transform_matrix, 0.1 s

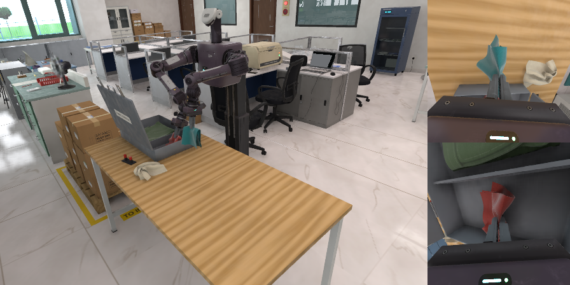R 420 -46 881, 45 0 -89, -89 -1 -45, 3. L 435 192 1032, 17 1 -99, 99 2 17, 3. Base. Camera 1269 1481 1674, -55 -71 -44, -77 63 -5
right matrix: 0.010 -0.892 0.452 0.420 -1.000 -0.009 0.004 -0.046 0.001 -0.452 -0.892 0.881; gripper: 0.003
left matrix: -0.018 0.986 0.168 0.435 1.000 0.018 0.006 0.192 0.003 0.168 -0.986 1.032; gripper: 0.003
base: 0.000 0.000 0.000

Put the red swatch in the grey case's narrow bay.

right matrix: 0.010 -0.896 0.444 0.397 -1.000 -0.009 0.005 -0.046 0.000 -0.444 -0.896 0.872; gripper: 0.000
left matrix: -0.019 0.986 0.168 0.435 1.000 0.018 0.006 0.192 0.002 0.168 -0.986 1.032; gripper: 0.005
